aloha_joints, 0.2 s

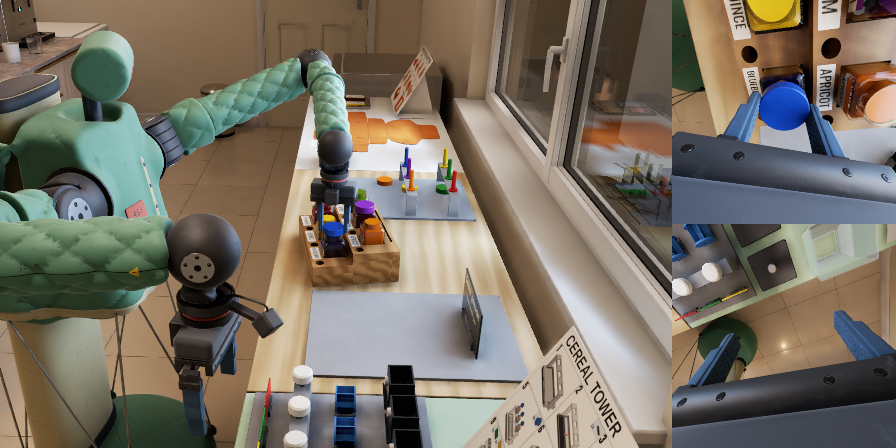R joints 14 110 -7 105 110 -92 12, 564 -687 291, 0 0 -100, 0 -100 0, 110. L joints 113 50 -109 130 101 -80 166, 576 162 134, 0 0 -100, 100 -1 0, 53. Torso joints 499. Base. Camera 825 -1336 860, -14 89 -43, 99 17 2
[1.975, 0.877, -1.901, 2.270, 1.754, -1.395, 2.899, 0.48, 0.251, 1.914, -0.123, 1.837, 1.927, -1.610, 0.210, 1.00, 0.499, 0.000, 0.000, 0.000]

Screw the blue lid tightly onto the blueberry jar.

[1.976, 0.880, -1.901, 2.271, 1.754, -1.395, 2.897, 0.38, 0.251, 1.915, -0.123, 1.837, 1.927, -1.610, 0.211, 1.00, 0.499, 0.000, 0.000, 0.000]
